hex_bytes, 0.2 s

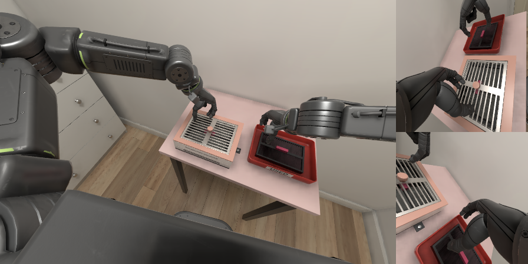R 228 394 278, 0 100 0, 5 0 100, 60, tips 13 3 105, 20 75 105, 6 76 105, -8 34 55, -18 33 50. L 15 384 338, -16 97 -16, -86 -22 -46, 47, tips 13 -11 105, 21 -71 105, 5 -70 105, -8 -35 51, -18 -34 47. Base. Camera 1327, 0 82 57, 100 0 0

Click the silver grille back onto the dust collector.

8038048018008008004308008008008008008008008008008008008008008008007338A57A380080080052D800800800800800800800800800800800800800800800800800800
